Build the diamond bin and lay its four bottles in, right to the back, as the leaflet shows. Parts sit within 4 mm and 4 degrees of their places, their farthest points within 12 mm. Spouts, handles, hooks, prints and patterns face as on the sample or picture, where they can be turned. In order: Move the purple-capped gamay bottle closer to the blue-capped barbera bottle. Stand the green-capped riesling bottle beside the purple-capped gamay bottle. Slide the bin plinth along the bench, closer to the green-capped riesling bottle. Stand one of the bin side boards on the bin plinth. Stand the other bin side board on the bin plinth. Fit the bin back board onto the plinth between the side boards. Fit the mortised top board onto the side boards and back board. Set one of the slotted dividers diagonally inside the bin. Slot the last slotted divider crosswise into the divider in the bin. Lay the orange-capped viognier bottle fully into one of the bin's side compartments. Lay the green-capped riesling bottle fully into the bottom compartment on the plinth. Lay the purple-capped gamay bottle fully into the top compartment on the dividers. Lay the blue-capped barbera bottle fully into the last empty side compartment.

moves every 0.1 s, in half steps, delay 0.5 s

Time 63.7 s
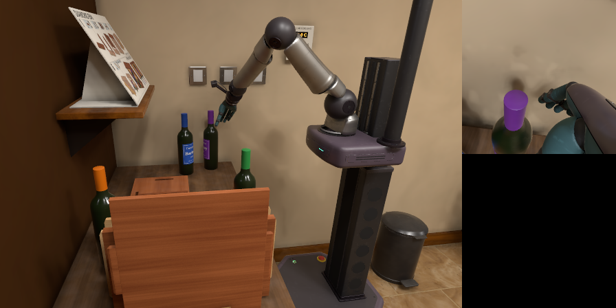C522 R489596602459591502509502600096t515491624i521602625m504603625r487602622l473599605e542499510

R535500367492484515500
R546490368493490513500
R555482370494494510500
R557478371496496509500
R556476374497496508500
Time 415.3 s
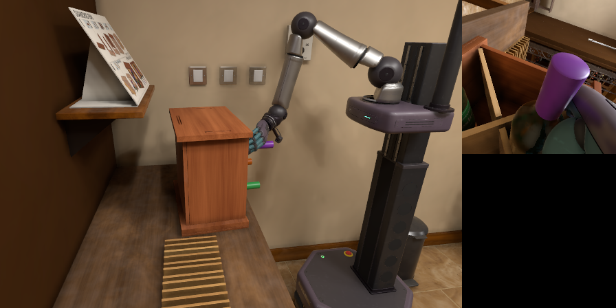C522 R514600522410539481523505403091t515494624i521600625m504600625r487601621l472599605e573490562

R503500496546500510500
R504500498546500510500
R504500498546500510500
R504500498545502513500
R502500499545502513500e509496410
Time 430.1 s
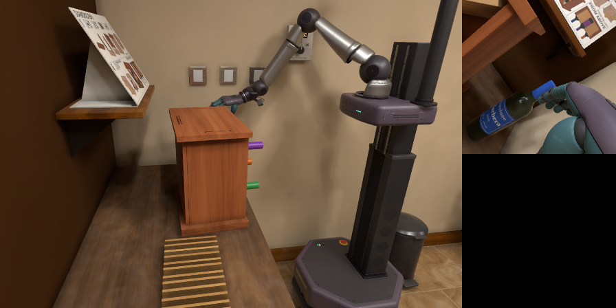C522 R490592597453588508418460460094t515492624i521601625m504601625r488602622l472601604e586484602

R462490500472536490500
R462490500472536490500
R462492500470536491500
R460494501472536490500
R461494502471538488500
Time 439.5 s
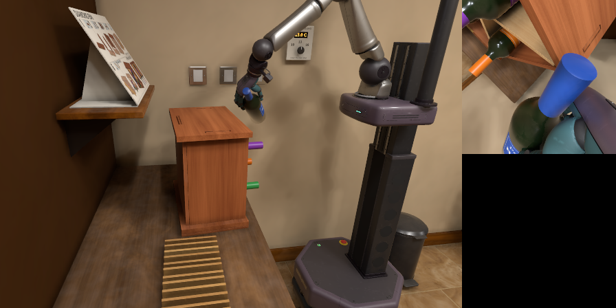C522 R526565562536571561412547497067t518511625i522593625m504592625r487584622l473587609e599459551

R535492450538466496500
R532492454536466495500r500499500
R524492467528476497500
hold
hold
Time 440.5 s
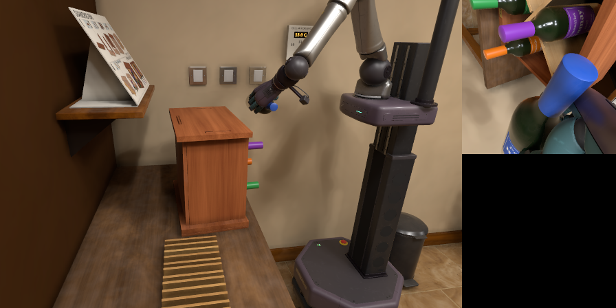C522 R536562545503537593419556481067t517511625i524593625m505592625r488584622l473587609e606459533

R528494463533472499500e504510469
R533492456538466499500e507512461
R535492455539466498500e512512453
R535492455539466498500
R536492457539466498500r501497500
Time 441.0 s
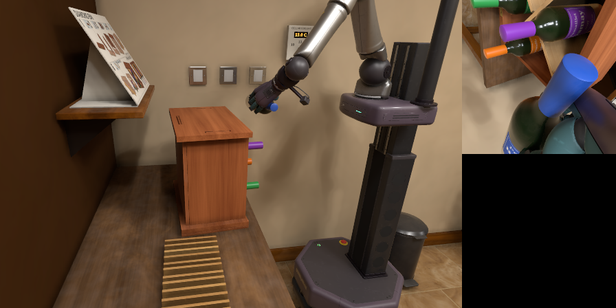C522 R537562544502535594420556480067t517511625i524593625m505592625r488584622l473587609e606459533

R536492457539464498500
R536492457537464497500
R534492457537464497500
R533492460538466499500r500495500
R533494460538466499500
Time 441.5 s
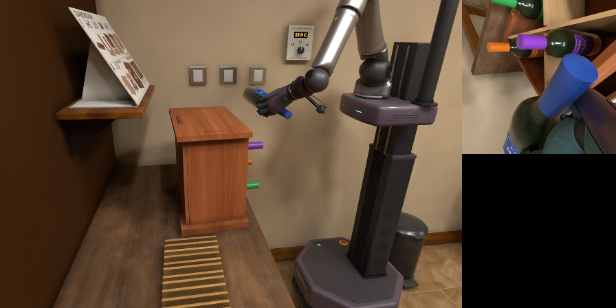C522 R542561535479512597427564476067t516511625i523593625m505593625r489585622l473587609e607461526

R536498461538464499500
R537504463535464498500
R539516466533464494500
R540528468530462493500
R542546472528462490500
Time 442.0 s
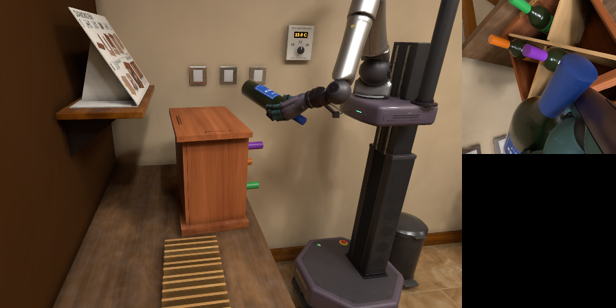C522 R548560524452488587436573475067t515511625i523593625m505593625r488585622l473587609e612464517

R542562476525462487500
R544578481521462485500t502544487m500479498r501494499
R545594486519462481500
R546608490516464478500
R545618495512466476500
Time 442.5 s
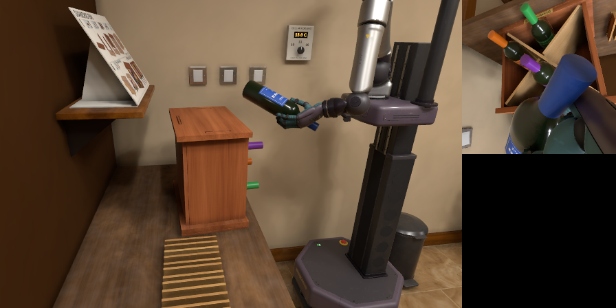C522 R555563516432476569447581476067t514511625i523593625m505593625r488585622l473587609e615466511

R544624498509470475500
R541626501507470474500e471590452
R541626501507472474500t504544487i496467498e471596457
R539626502507472474500e471598461
R530616500506474477500e476592467
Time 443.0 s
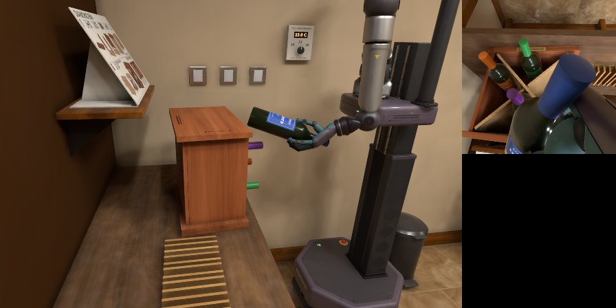C522 R563583510412480544468591476067t513512625i523593625m505594625r488585621l473587609e614476500

R512600496505478479500e476580481
R487570493503484487500e476554492
R466538491e479528502
R464510492t505544487i496466497r502494500e487508505
R475498495e495502503
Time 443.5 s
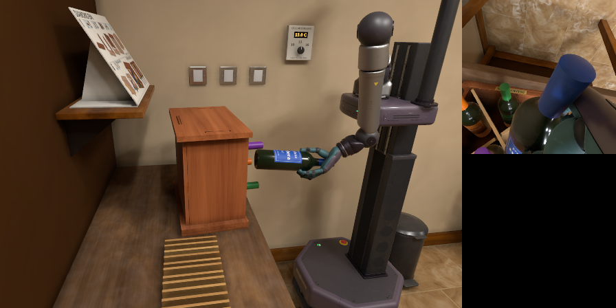C522 R571611509403499523494597477067t514512625i523594625m505594625r488585621l473587609e608495490

hold
hold
hold
hold
hold
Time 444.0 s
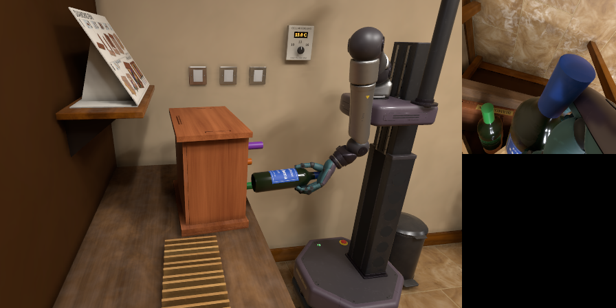C522 R567624506401508514505598479067t515512625i522594625m505594625r488585621l473587609e603505489

R500496504
hold
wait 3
R487490500497494506500
R470486495492492506500
R447484489490490507500
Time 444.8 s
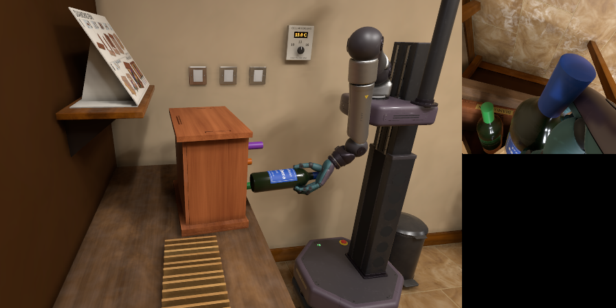C522 R566624506401508514505598479067t516512625i522594625m504594625r488585621l473587609e602505490

R434486485492492506500
R422490480493494508500
R415492479
R412494478
R410494479
R412496478
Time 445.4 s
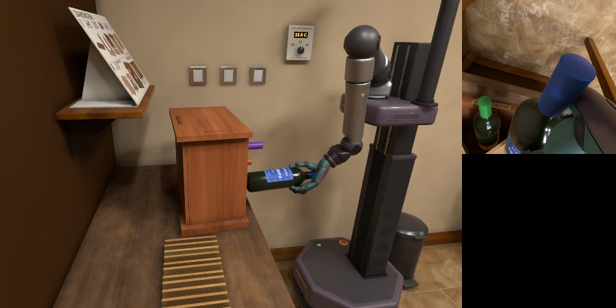C522 R561623505401508510506597476067t516512625i522594625m504594625r488585621l473587609e600504491

R412496478e481506512
R418498477e484510508
R424498479e484512508
R438502480e485518506
R451506483e488522502
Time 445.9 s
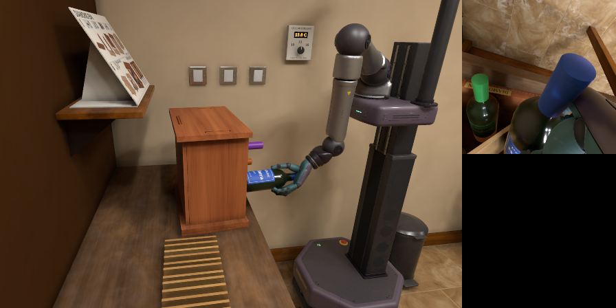C522 R542623500401507508505597474067t516512625i522594625m504594625r488585621l473587609e595503496

R463510485e492526497
R475512486e494526497
R487514489e500526491
R496514493e502524490
R502508495e503516492
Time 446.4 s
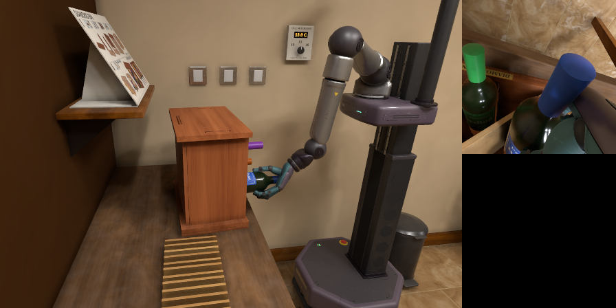C522 R526624495401507508505596474067t516512625i522594625m504594625r488585621l473587609e591505499

R503500496497500504500t501544486r501497500e499508498
R502498499e501506497
Rr501499500e503504496
hold
Rt500544486r502498500
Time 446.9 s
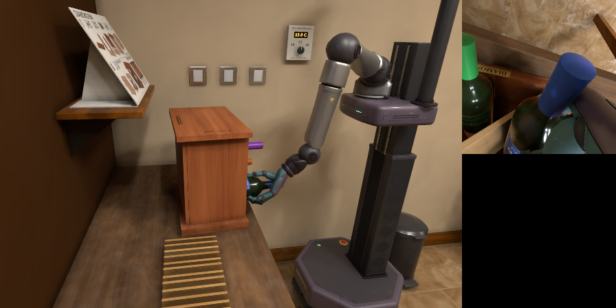C522 R522628493401507508504597474067t517512625i522594625m504593625r488584621l473587609e590509498

Rr502497500
R501494502502500504500
hold
hold
hold
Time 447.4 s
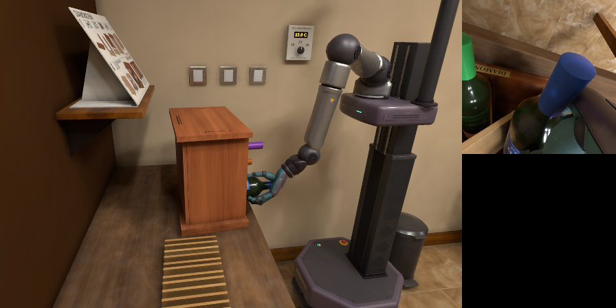C522 R521628493401507508504596474067t517511625i521594625m504593625r488585621l473587609e590510498

hold
hold
hold
hold
R501498502500500500500t499532493i498476500m500485499r501497500
Rt499510499i499493501m500496500r500499500
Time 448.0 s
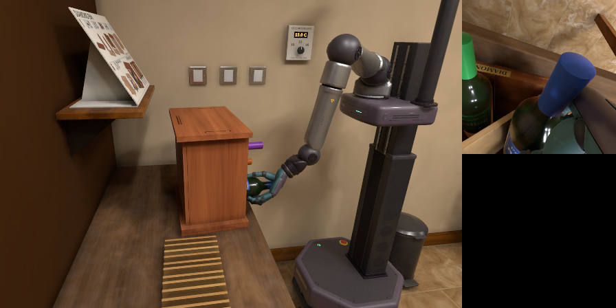C522 R521628493401506508504597475067t517512625i522594625m504593625r488585621l473587609e590510497

Rt500499500i500501500m500501500r500501500l500501500
R504498503498500501500t500497500i499503500m500503500r500504500
Rt501494499i499505500m500505500r500506500l500503499
Rt500478498i499509500m500513500r500515500l500510496
Rt499484499m500511500r500511500l500509497
Rt499491500i500505499m500505500r500506500
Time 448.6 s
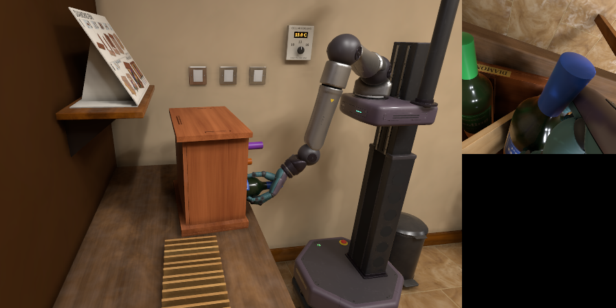C522 R521628493401507508505597475068t516511625i522594625m504593625r488585621l473587609e590510497

R508500503t499502501i500494501m500495500l499503499
R527500504496500500500
R551500507t499506500i500491501m500490500r500496500l500498501
R578502516497498499500m500495500
R598504524i500495500m500490500r500495500l500496502
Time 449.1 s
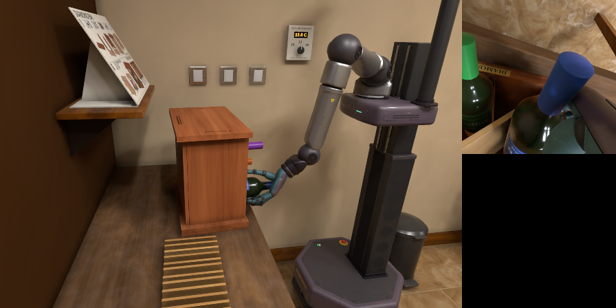C522 R521627492401506508504597474096t516493624i521604624m504606625r488599622l473596606e590510497

R610504529t500504500i500495500m500495500r499495500l500496502
R613504532500498500500t500505500i500495500m500490500r499495500l500496502
R612504534499498498500t500505500i500495500m500495500r500495500l500496502
R607500537499496498500t500505500i500495500m500495500r500495500l500496501
R584480544500492500500t500505500i500495500m500495500r500495500l500495501
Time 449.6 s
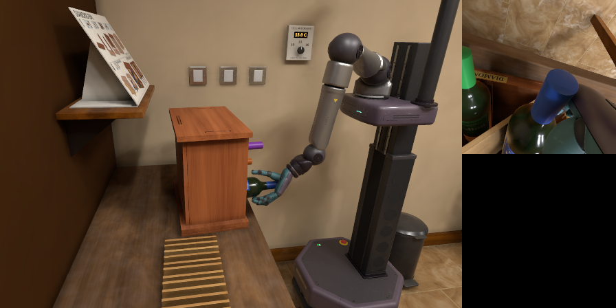C522 R528628493401507508504596473084t515498625i521596625m504597625r488596622l472597606e591509497

R552460548501488502500t500505500i500495500r500495500l500495500
R511456539500490504500t500504500l500497500
R483464524499492503500t500505500i500497500
R463480506t501516499i500491500m500495499
R453490495t500506500i500497500m500498500
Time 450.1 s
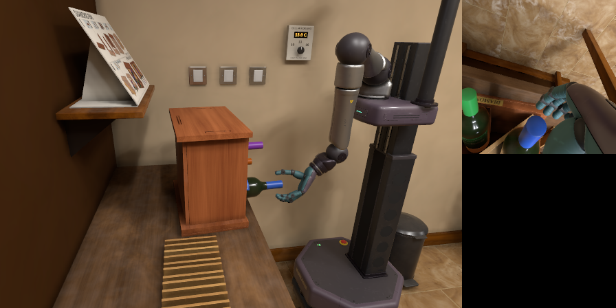C522 R551629499401508506506596473069t515504624i521588625m504587625r487589622l472590609e596509493

R444494491t500497500i500502500m499501500
R435494488
R440496488m499501501
R452496489m499501502
R468496494
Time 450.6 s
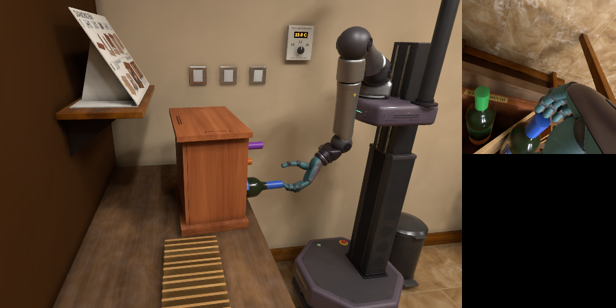C522 R554623505400507500507596473053t515513624i521581625m505582625r487584622l473586609e596505495

R478496498
Rm499501502
hold
Rm499502503
hold
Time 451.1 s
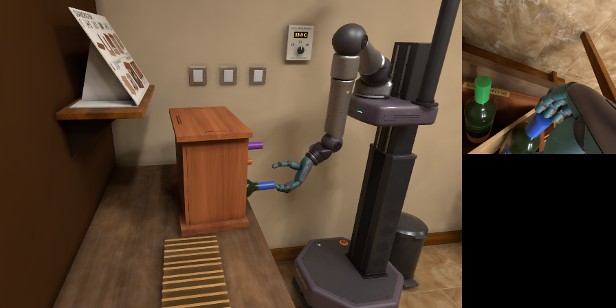C522 R545623503400508499508596474057t515511624i521583625m504583624r487584621l473586609e593503498

R486496498
R483496498
hold
hold
Rm499503502
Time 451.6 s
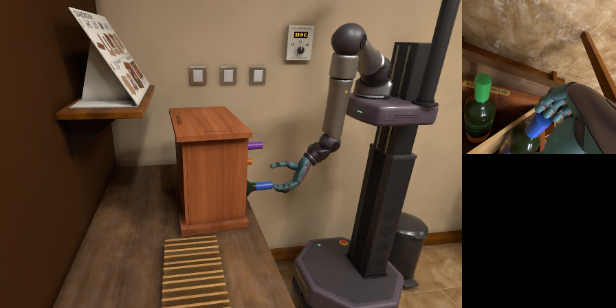C522 R544623503400509499509596474057t515511624i521583625m504582625r487584622l473586609e592503498

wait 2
R502496504500504509500t500499500i500501500m499505502r500501500l500501500
R519498506499504512500t500494500i500506500m499510502r500505500l500505500
R530516498498508510500m500511501r500506500l500503500
R539534489500512504500t500495500e525542465
R536540483500512500500t500495500i500504500m501502498r500505500l500503499e524542467
R529532483m500499498r500503500
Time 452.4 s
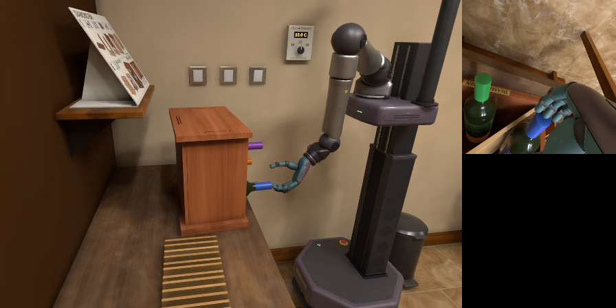C522 R544623503400509499509596474057t515511624i521583625m504582625r487584622l473586609e592503498

R518520491499506498500
Rm500499500
hold
R503500501500500500500
hold
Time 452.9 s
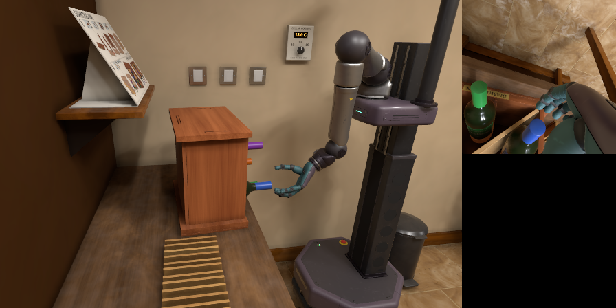C522 R549626502400504504503596474072t515504624i521589625m504593626r487590622l473587610e596509493

hold
R501498502
R500498504t500501500r500499500
R500506518t500506500i500497500m500499500
R500514536502500499500t500503500i500498500m500498500r500498500l500498501
R497528560504500500500t501511500i500494500m500496499
R495536577506500499500t500501500i500498500m500497500r500497500l500497501
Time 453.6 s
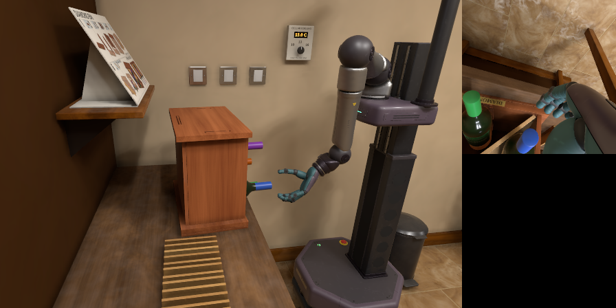C522 R551629500400505507503596473075t515502624i521591625m504592625r487592622l472593608e597511491

R490542586506500499500t500508500i500496500
R486542586505500497500t500499500i499500500r500497500l500498501
R481540584t500498500i499500500m500498500
R478536579504500498500t500497500i500499500r500498500l500498500
R479532567504500500500i500499500m500498500
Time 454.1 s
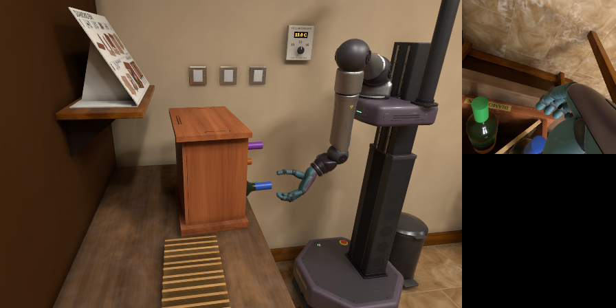C522 R551632506400505507503597475064t515509625i521587625m504589625r487590622l472592608e595514492

R483524554
R490514532l500501500
R495506516502500499500l500501500
hold
Rl499502499
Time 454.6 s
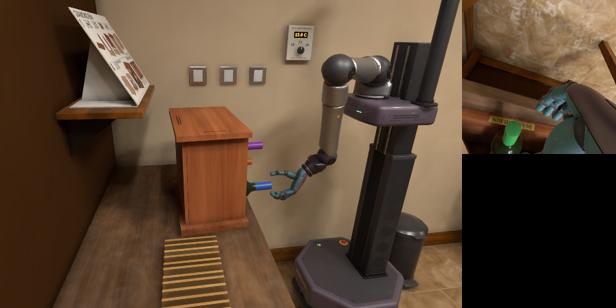C522 R547641524400506507504598478063t515509625i521585625m504587625r487587622l473587610e588525497

hold
hold
R487498497t500503500i500498500m500499500r500499500
R472498494499504498500t500509500i500495500m500497500r500498500l499502499
R456498489499506498500t500506500i500497500m500498500l499502499
